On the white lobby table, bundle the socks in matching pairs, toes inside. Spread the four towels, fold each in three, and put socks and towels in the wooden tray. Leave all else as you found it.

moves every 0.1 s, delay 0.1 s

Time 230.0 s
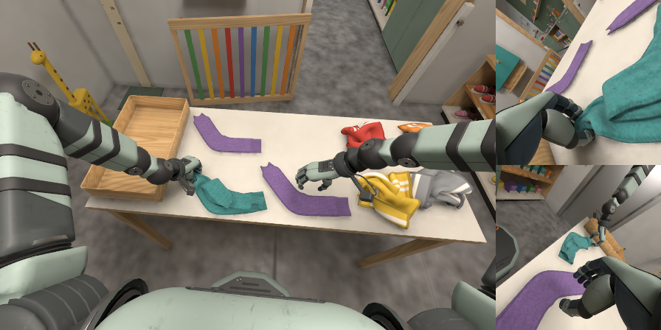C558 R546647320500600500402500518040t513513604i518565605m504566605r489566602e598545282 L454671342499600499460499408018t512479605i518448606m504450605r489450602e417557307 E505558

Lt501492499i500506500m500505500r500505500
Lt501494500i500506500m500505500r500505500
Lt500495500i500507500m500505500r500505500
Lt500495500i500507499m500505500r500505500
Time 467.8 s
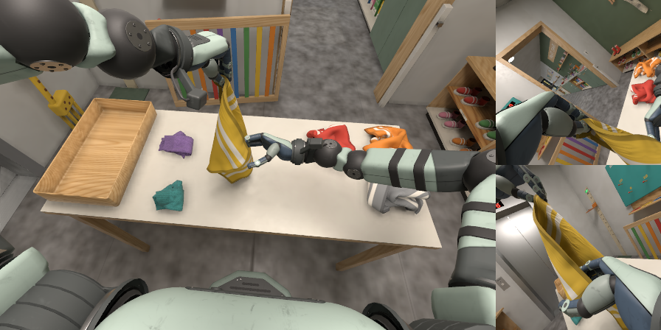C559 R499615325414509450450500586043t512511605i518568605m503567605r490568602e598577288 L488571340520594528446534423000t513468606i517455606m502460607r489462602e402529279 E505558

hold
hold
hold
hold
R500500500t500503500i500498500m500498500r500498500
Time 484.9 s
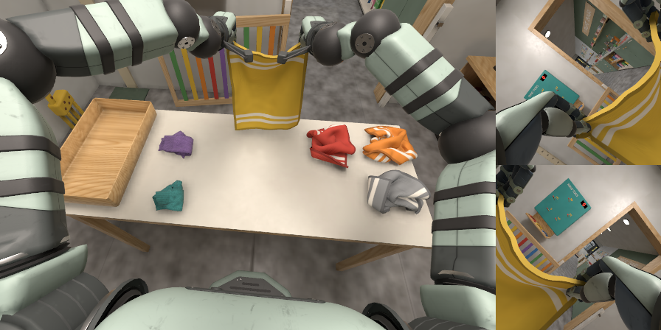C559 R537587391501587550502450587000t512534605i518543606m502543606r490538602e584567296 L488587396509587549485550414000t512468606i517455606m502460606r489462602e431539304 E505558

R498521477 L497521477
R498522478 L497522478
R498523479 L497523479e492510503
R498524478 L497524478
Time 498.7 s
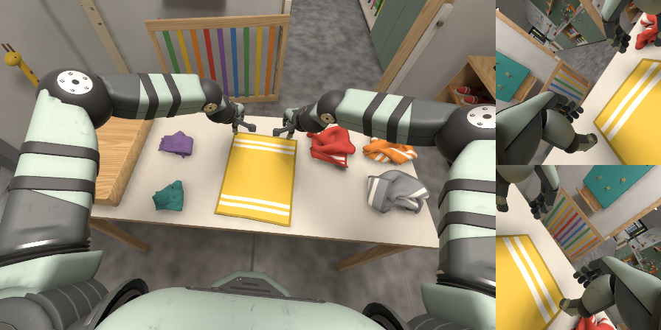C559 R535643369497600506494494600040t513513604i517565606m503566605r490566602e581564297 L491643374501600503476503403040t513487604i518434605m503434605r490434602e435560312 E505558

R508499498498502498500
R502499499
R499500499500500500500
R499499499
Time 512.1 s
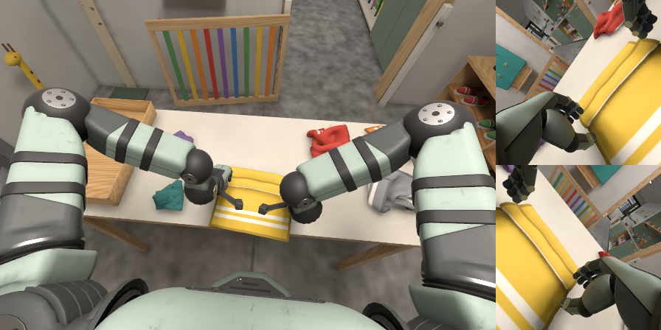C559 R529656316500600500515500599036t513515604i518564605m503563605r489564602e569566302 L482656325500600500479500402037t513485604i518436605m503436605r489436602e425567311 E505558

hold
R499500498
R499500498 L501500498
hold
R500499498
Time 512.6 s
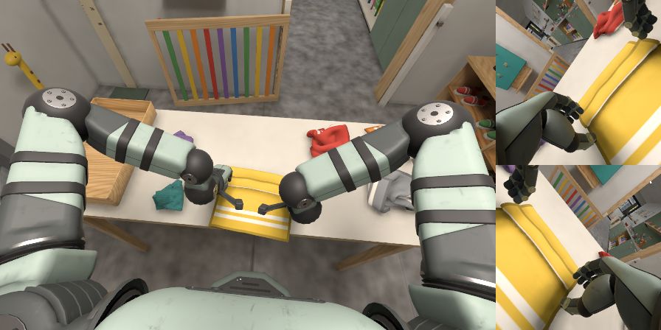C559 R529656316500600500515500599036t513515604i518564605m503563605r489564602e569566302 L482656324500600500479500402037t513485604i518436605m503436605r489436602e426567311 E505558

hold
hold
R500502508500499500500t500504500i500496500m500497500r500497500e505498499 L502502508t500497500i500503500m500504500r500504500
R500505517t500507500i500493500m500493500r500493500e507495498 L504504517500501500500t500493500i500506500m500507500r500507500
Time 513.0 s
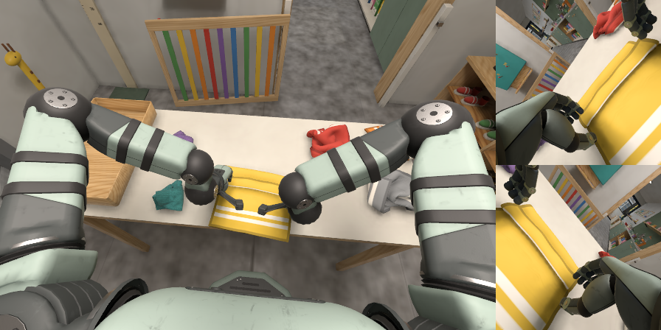C559 R529656316500600500515500599036t513515604i518564605m503563605r489564602e569566302 L482656324500600500479500402037t513485604i518436605m503436605r489436602e426567311 E505558

R501506522500499500500t500510500i500490500m500490500r500490500e511498497 L504506521t500490500i500509500m500510500r500510500
R501506522t500503500i500498500m500499500r500494500e512503497 L504506521500501500500t500491500i500510500m500505500r500505500
R501506521500499500500t501512497i500493498m500497499r500494500e510505498 L504506520t500496500i500504500m500505500r500506500
R501506521t500501500i500497500m500498500r500499500e508505498 L505505520t500497500i500504500m500503500r500503500
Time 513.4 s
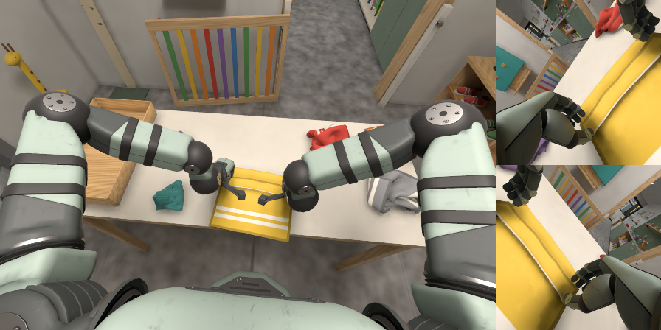C559 R530658324500600500513500599020t513523605i518556606m503556605r489556602e572565301 L484659333500600500478500403019t513476604i518445605m503445605r489445602e424569311 E505558

R501506521501499500500t500502500i500496500m500496500r500497500e505505499 L505506520500501500500t500498499
R501506520t499499501m500496501 L504506519t501490497i500506499m500504499
R500507512500499501500t500509497i500495498m500498499 L502508512t500499500i500501500m500501500
R500509503t500499500i500499500m500499500 L501509503t500496499i500502499m500502499
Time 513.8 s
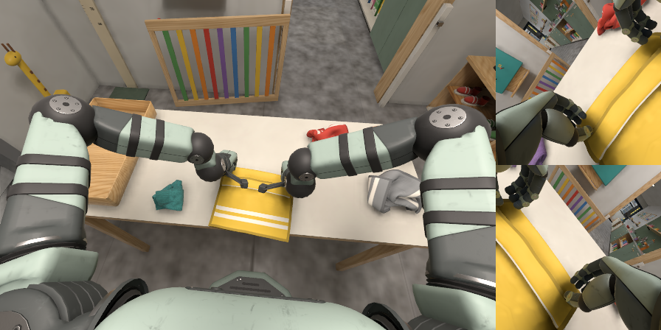C559 R530661333500600501512499599014t513526604i518552605m503553605r489553602e574567301 L485662342500600500477499403011t513472604i518449605m503448605r489448602e425571311 E505558

R500510499t500502500i500499500m500499500 L500510499t499504502i500498501m500499501
R500510498t501507498i500496499m500497499 L500509498m500499500e500510499
R500506499t500498501i500501500m500499500 L500506499
Ri500502501m500501500 Lt500501500
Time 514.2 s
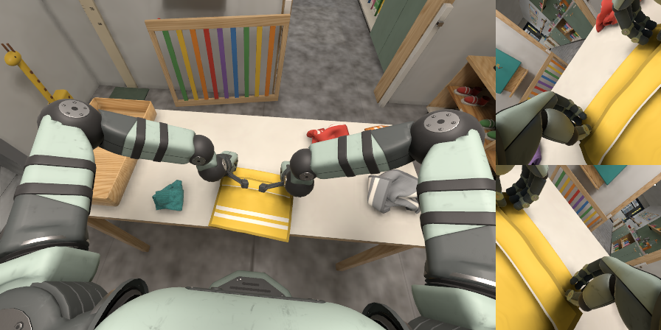C559 R530666335500600500511500599008t513530603i518550605m504551605r489552602e574570301 L485666343500600500477500403011t513472604i518449605m503449605r489448602e425574311 E505558

Rt499494502
hold
hold
hold
hold
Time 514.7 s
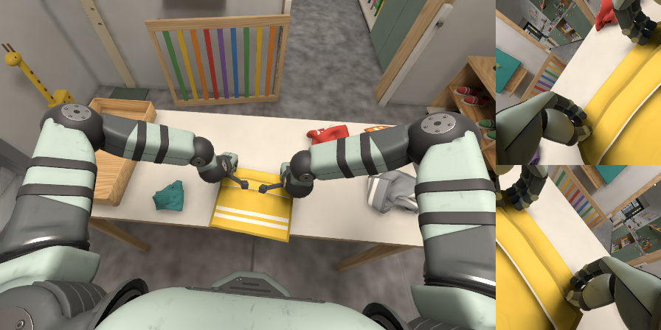C559 R530666335500600500511500599013t512527605i518552606m503552605r489552602e574571301 L485667343500600500477500403012t513473604i518448606m503448605r489448602e425575311 E505558

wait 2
R500501499 L500501499
R500503499 L500503499
R500505499 L501505499
R500505499 L501505500
R500504500 L500504500
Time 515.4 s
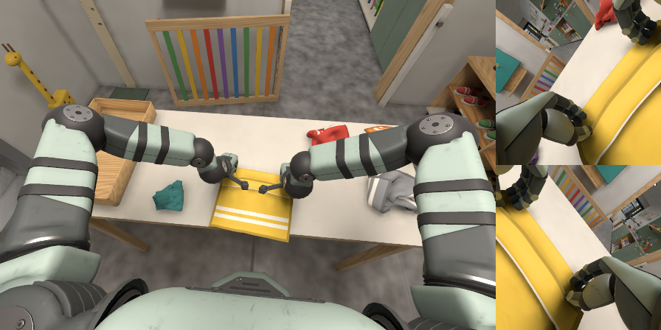C559 R530668335500600500511500599012t512527605i518552606m503552605r489552602e574572301 L486669343500600500477500403012t513473604i518448606m503448605r489448602e426576311 E505558

R500504499 L500504499
R500503499
Rm500500501
hold
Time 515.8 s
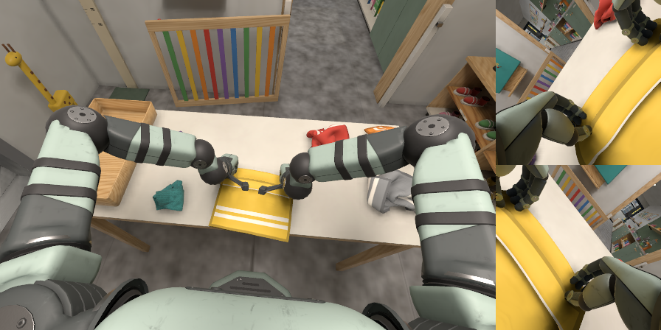C558 R530669335500600500511500599012t512527605i518552606m504552605r489552602e574572302 L486670343500600500477500403012t513473604i518448606m503448605r489448602e426577312 E505558

Rt501500500
hold
R501502500497500500500 L500502500497500501500i500500499
R501501500495500500500t501501500 L500502500495500501500
R500501500496500500500 L500501499496500501500m501500501
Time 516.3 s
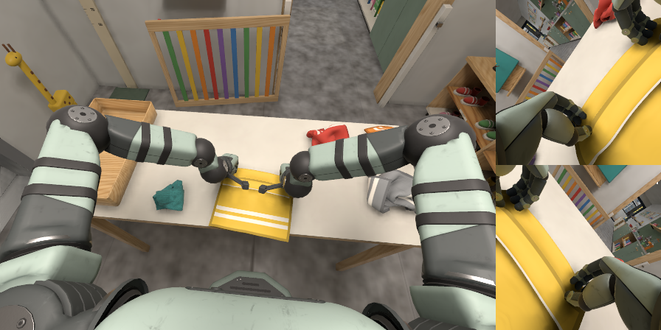C558 R530669335500600498511502599012t513527604i518552606m504552605r489552602e574572302 L486670344499600497477497403012t513473604i518449605m503448605r489448602e427577312 E505558

L500501499i500499500
Ri500500499 Lt500501501
hold
Rt501500500i500502500m499502500r500502500 Lt500503501i500497501m500497500r500498500
R500502497t501495500i500506500m499507500r500505500 L499501497t500508500i500493501m500493500r500494500
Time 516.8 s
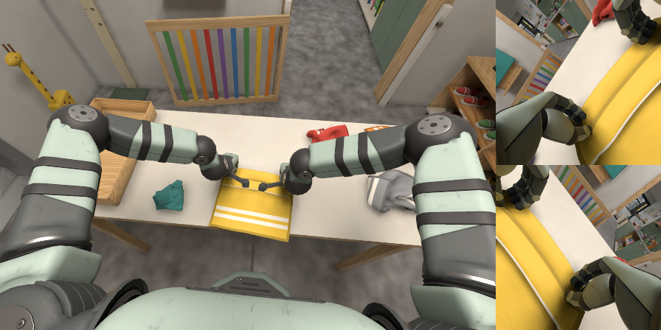C558 R530669335500600495511505599012t513527605i518552605m503551605r489552602e574572301 L486670344499600495477495403013t513473605i518448605m504448605r489447602e427576312 E505558

R500501496t501491500i499511500m499511500r500508500 L499501495t500512500i500488501m500488500r500492500
R500501495501500500500t501485500i499515500m500516500r500509500 L499502493501500500500t500518500i500484500m500483500r500489500
R500501496t500479499i499518499m500519499r500512500 L499501494t499521499i500481499m500481499r500490500
R500501496501500500500t500480499i500517499m501518499r500510500 L499501494501500500500t499519498i500483498m499483499r500492500
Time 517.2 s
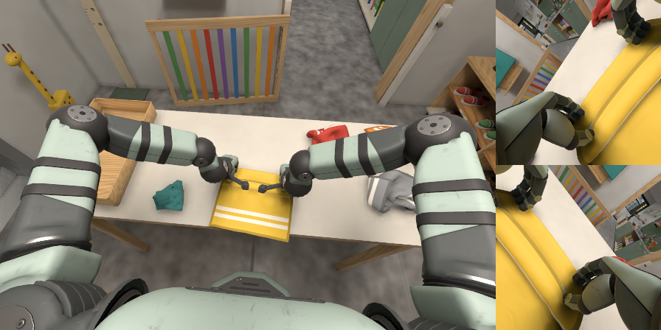C558 R530669334500600496511504599029t514520604i517562605m503561604r489560602e574572302 L485670342499600496477496403032t513482604i517438605m504437605r489438602e427576312 E505558

R500501496t500484499i500513499m500514500r500506500 L499501495t499515498i500487498
R500501496501500500500t499493500i501504501m500507501r500501500 L499501495501500500500t500506500i500496500m499495500r500499500
R500501496t499509500i501492501m500496501r500496500 L498501494t500490501i500508501m500504501r500504500
R500501496501500500500t500523498i500484500m500490500r500495500 L498501494501500500500t501476498i500516500m500510500
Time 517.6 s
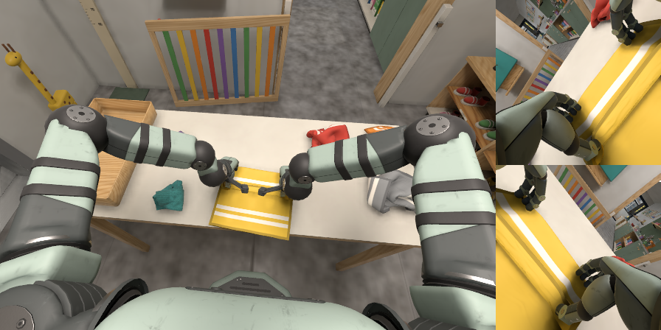C558 R529669333500600498511502599057t513505603i517574604m503574604r489568602e574572301 L485670340499600497477497403056t513495603i517427604m503425604r489432602e426576312 E505558

R500501495t502532495i500479498m500487500 L498501494t502467493i500521498m500513499
R500501495501500500500t502526494m500490499 L499501494501500500500t502474494
R500500496t501512498m500493500r500495500 L499501494t501489498m500507500r500504500
R500500497t499501501i500495500m500495500r500492500 Lt500500501i500504500m500505501r500507500
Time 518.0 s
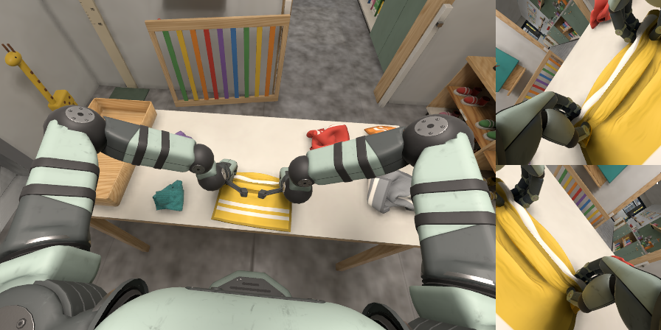C559 R529669331500600499511501599014t515532600i517556604m503561604r489563602e573572301 L485670338499600499477499403014t514467600i518444604m503438603r489436602e425576311 E505558

Rt499496502i500497500r500492500 Lt499504502i500503500r500509500
R500500498t499496502m500498501r500494500 Lt499505502i500502500
Rt499495502i500498500r500495500 Lt499505502i500501500r500505500
Rt499495502i500499501 Lt499505502i500501501
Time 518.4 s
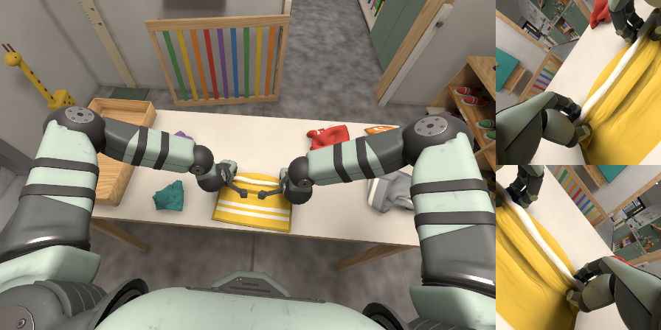C559 R529669331500600499511501599015t514529602i518555604m503558605r489555602e573572301 L485670337500600499477499403015t514471602i518444604m503442604r489445602e425576311 E505558

Rm500499500 Lt499505502i500500501m500500501
Rm500499500r500498500 Lr500502500
Ri500499500r500498500 L499501498i500501500m500501501
Rm500499500r500498500 Lr500502500
hold
R500499499t499498501 L500499498m500501500r500502500
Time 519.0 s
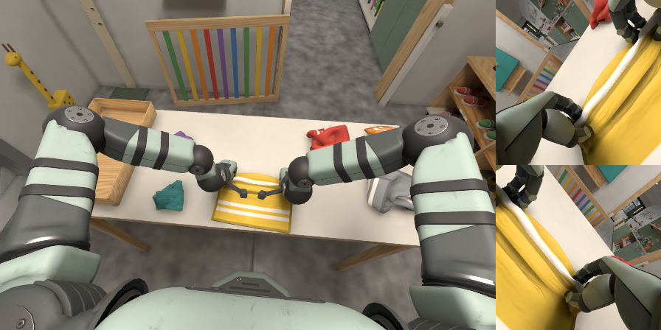C559 R529669331500600499511501599017t513526604i517555605m503557605r489551602e573572301 L485670337500600499477499403018t513474604i518445605m503442605r489448603e425576311 E505558

R500497498 L500498498501500500500
R500496498501500499500t499498500r500499500 L500497499
R500496499t499500500i500499500m500499501r500498500 L499496499
R500496499501500500500 L500495499t499502500
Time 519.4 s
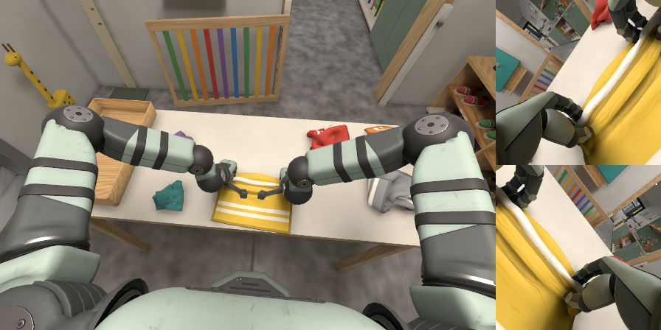C559 R529668331500600500511500599019t513524605i517555605m503556605r489551602e573572301 L484669337500600499477499403019t513475604i518445605m503443605r489449603e425576311 E505558

R501493499m500499500 L500493499501501500500
R502486499501498500500t500501500i500499500 L499486499501502500500e493494499
R503480498500496500500m500499500 L497479499500503500500
R504477498500495500500i500499500e515485494 L496475499500503500500
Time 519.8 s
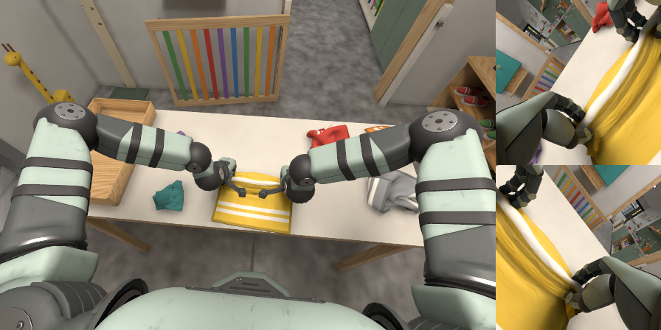C559 R530664331500600501509499600018t513524605i517554606m503555605r489549603e574569301 L484665337500600500475500403020t513477604i518445605m503443605r489450603e424574310 E505558

R504476498500495500500r500499500 L496475500500503500500t500501500i500498500r500498500
R504476498500495500500i500498500 L496476500500503500500t500504500i500495500m500497500r500490500
R503480498500496500500t500501500m500499500 L497479499500503500500t500508500i500492500m500493500
R502488499r500499500 L498487499t500510500i500490500m500490500r500488500
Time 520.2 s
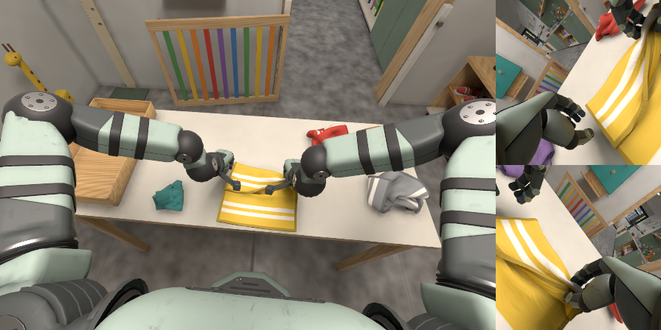C559 R532653330500600500502500600017t513524605i517553606m503555606r489549603e581560298 L482654337500600500470500405027t512480604i518441605m503441605r489442603e418565308 E505558

Rt500502500 Lt500509500i500492500m500492500r500491500
Rr500499500 Lr500492499
Ri500499500m500499500
Rr500499500 Li500499500
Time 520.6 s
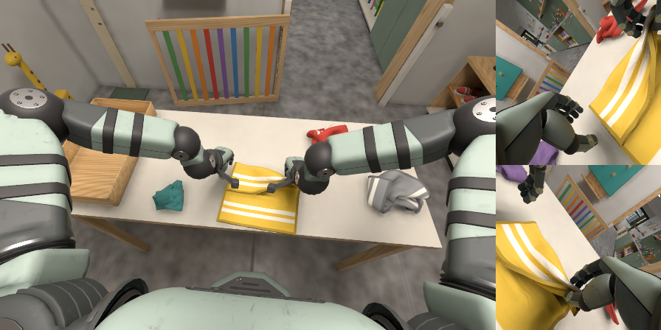C559 R532652330500600500501500600015t513526605i517552606m504554605r489548603e581560297 L482653338500600500470500405043t512488604i518433605m503433605r489433602e418565308 E505558

Rt500501500
Ri500499500m500499500r500499500
R502503499500501500500r500499500
R505508500500503500500t500501500i500498500
R506511501500504500500m500499500r500499500
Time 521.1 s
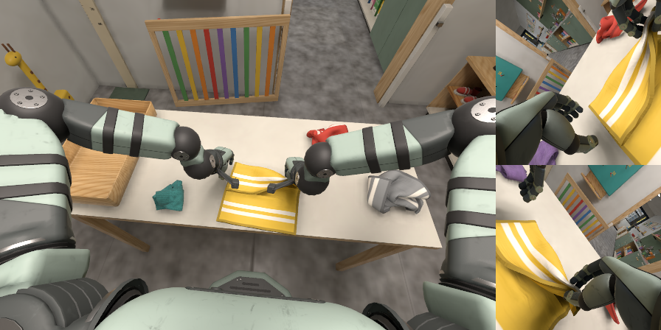C559 R532654331500600500502500600013t513526605i517551606m504553605r489547603e581560297 L482653338500600500470500405044t512489604i518433605m503433605r489432602e418565308 E505558

R506511501500504500500t500502500
R506511501500504500500m500499500r500498500
R506511500500504500500m500499500
R504511500501504500500i500498500 L500499499
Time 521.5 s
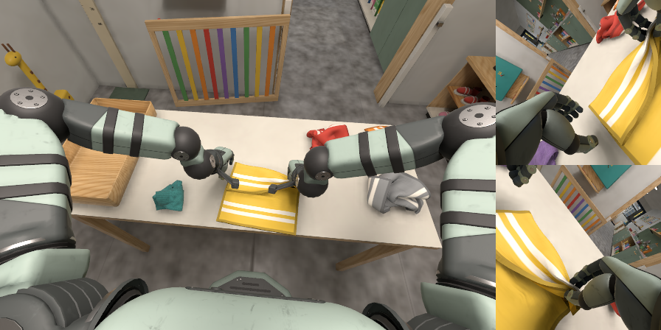C559 R535659331500600500508500600011t513527605i517550606m504552606r489545603e581563298 L482653337500600500470500405044t512489604i518433605m503433605r489432602e418565308 E505558

R502512499501503500500t500502499i500498499m500499499
R500512499500503500500r500499499
R500512499500504500500m500499500
R500508499
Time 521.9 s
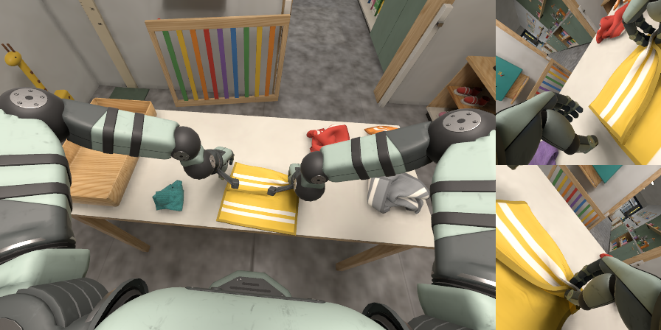C559 R536664331500600500513500599009t513528604i517549605m504551605r489544602e579567299 L482653338500600500470500405044t512489604i518433605m503433605r489432602e418565308 E505558

R500503499
Rm500499500
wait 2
Rt500498500i500502500m500503500r500504501
Rt500489501i500512501m500512501r500515502
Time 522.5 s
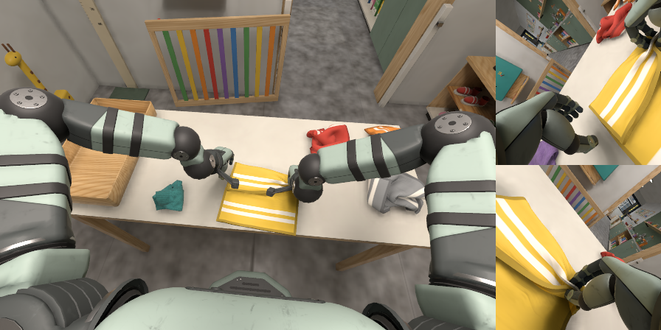C559 R536666331500600501515499599010t513528604i518550605m504551605r489545602e578569300 L482653338500600500470500405044t512489604i518433605m503433605r489432602e418565308 E505558

Rt500481500i500520500m500516500r500523501
Rt500481500i500519500m500518500r500524499
Ri500513499m500512499
hold
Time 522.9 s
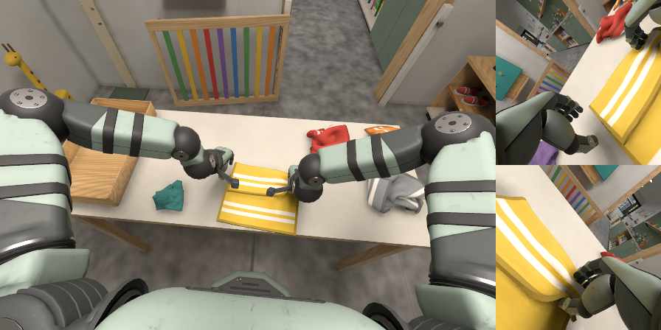C559 R536666331500600501515499599045t513510605i518568606m504568606r489568603e578569300 L482653338500600500470500405044t512489604i518433605m503433605r489432602e418565308 E505558

Rt500498500i500502500
hold
hold
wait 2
R500487499500499500500e506495497
